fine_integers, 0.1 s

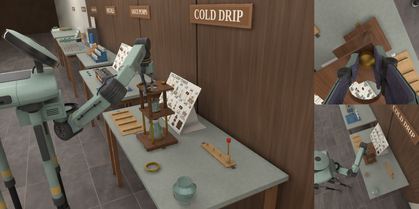R 686 30 391, 6 2 -100, -85 52 -4, 23. Base. Camera 212 -1287 854, 34 86 -38, 92 -39 -7
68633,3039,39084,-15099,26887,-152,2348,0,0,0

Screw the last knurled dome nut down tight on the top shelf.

68635,3035,39184,-15449,26686,-141,3367,-3,-3,-1
